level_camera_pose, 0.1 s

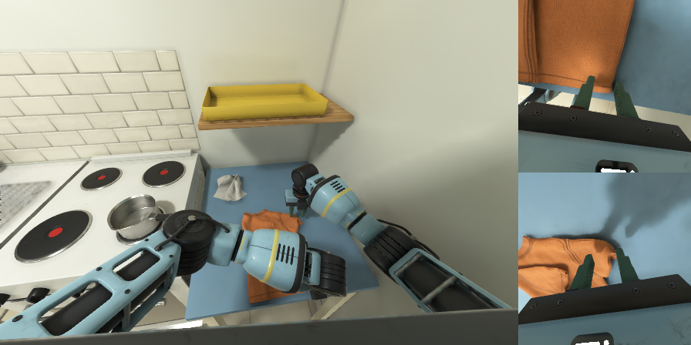R 159 600 443, 0 100 -3, 100 -1 -3, 38. L 146 614 195, -3 97 24, 99 0 14, 34. Base. Head -3 40. Camera 1449, 0 64 76, 100 0 0
R540650361500600497600499497038 L536653299497597524599500514034 B500500500 E500500

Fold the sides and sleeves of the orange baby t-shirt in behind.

R540650361500600496599500512038 L537654299497598522599500514034
